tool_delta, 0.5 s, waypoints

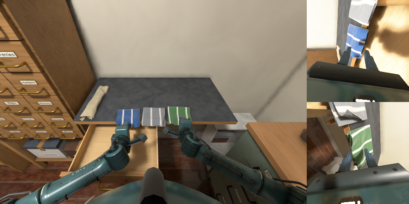R 142 510 404, 5 48 88, 2 -88 48, 39. L -129 496 360, -7 47 88, 4 88 -47, 40. Base. Head 0 42. Camera 1379, 0 67 74, 100 0 0

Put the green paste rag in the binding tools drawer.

R500500500500500500485 L500500500 B500500500
